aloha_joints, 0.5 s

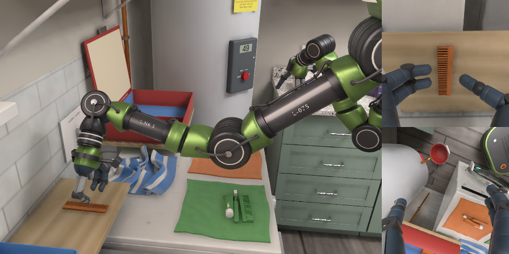R joints -7 7 141 -23 -100 -157, 483 -213 193, 21 1 -98, -87 47 -18, 126, tips 0 -75 146, 12 74 147, -12 74 147. L joints 31 44 62 -41 -101 -100, 589 612 90, 2 2 -100, -50 86 1, 40, tips 0 29 129, 12 -28 131, -12 -27 131. Torso joints 605. Base. Camera -85 963 628, 62 -67 -42, -73 -68 1
[0.542, 0.770, 1.087, -0.722, -1.755, -1.750, 0.32, 0.000, 0.029, 0.129, 0.012, -0.028, 0.131, -0.012, -0.027, 0.131, -0.125, 0.115, 2.469, -0.393, -1.750, -2.734, 1.00, 0.000, -0.075, 0.146, 0.012, 0.074, 0.147, -0.012, 0.074, 0.147, 0.605, 0.000, 0.000, 0.000]

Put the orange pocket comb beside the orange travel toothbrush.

[0.552, 0.894, 0.832, -0.705, -1.716, -1.615, 0.31, 0.000, 0.029, 0.129, 0.012, -0.028, 0.130, -0.012, -0.028, 0.131, -0.124, 0.115, 2.469, -0.393, -1.750, -2.734, 1.00, 0.000, -0.075, 0.146, 0.012, 0.074, 0.147, -0.012, 0.074, 0.147, 0.605, 0.000, 0.000, 0.000]
